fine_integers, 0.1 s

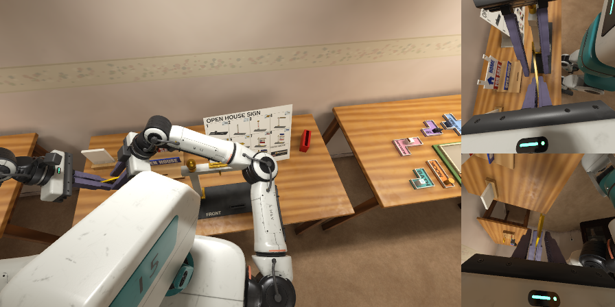R 292 253 376, -30 63 -71, -90 -43 0, 35. L 278 281 359, 22 -46 -86, -90 -43 0, 4. Base. Camera 67 -122 1008, 50 4 -87, 11 -99 2
29168,25331,37573,-21843,13827,8996,3544,27819,28146,35871,23578,-14879,6366,428,0,0,0

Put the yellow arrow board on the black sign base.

29200,25323,37399,-21847,13835,8984,3544,27799,28147,35881,23577,-14879,6370,0,-19,-4,-3
